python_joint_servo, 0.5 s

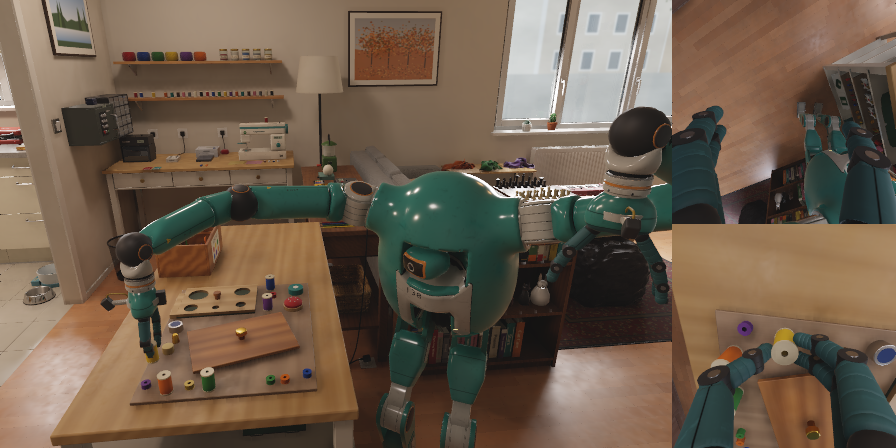R joints 99 77 -83 51 -76 83 -45, 584 -531 71, 2 0 -100, -77 -64 -1, 20, tips 0 -20 145, 12 18 147, -12 16 146. L joints 131 90 -71 99 -62 115 -45, 425 325 335, 0 0 -100, 0 -100 0, 126, tips 0 75 145, 12 -74 147, -12 -74 147. Torso joints 414. Base. Camera 1165 197 662, -85 -39 -34, -42 91 -1
right.servo_j([1.730, 1.352, -1.447, 0.893, -1.329, 1.454, -0.778])
right.gripper.move(0.020)
right.move_thumb(0.000, -0.020, 0.145)
right.move_index(0.012, 0.018, 0.147)
right.move_middle(-0.012, 0.016, 0.146)
left.servo_j([2.282, 1.574, -1.241, 1.734, -1.090, 2.001, -0.782])
left.gripper.move(0.126)
left.move_thumb(0.000, 0.075, 0.145)
left.move_index(0.012, -0.074, 0.147)
left.move_middle(-0.012, -0.074, 0.147)
torso.move(0.414)
base.move(0.000, 0.000, 0.000)

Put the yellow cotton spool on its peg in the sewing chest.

right.servo_j([1.705, 1.608, -1.412, 0.962, -1.300, 1.526, -0.952])
right.gripper.move(0.004)
right.move_thumb(0.000, -0.012, 0.142)
right.move_index(0.012, 0.010, 0.145)
right.move_middle(-0.012, 0.010, 0.144)
